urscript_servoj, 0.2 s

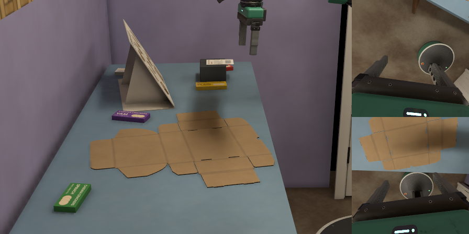R joints 97 19 -83 98 94 -97 80, 551 -2 309, 7 0 -100, 0 -100 0, 110. L joints -56 79 78 129 99 -110 30, 338 492 299, 0 0 -100, 0 -100 0, 110. Torso joints 634. Base. Camera 1005 1595 727, -13 -92 -36, -99 16 -4
servoj([1.6959, 0.3345, -1.4511, 1.7173, 1.6444, -1.6969, 1.3904]) # right
rq_move(0) # right
servoj([-0.9832, 1.3819, 1.3609, 2.2486, 1.7247, -1.9223, 0.5279]) # left
rq_move(0) # left
set_torso([0.634])
set_base([0.000, 0.000, 0.0000])

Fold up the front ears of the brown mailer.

servoj([1.7137, 0.4803, -1.4499, 1.8900, 1.6075, -1.6845, 1.4108]) # right
servoj([-0.9837, 1.3813, 1.3603, 2.2476, 1.7232, -1.9217, 0.5261]) # left
set_base([0.000, 0.000, 0.0004])
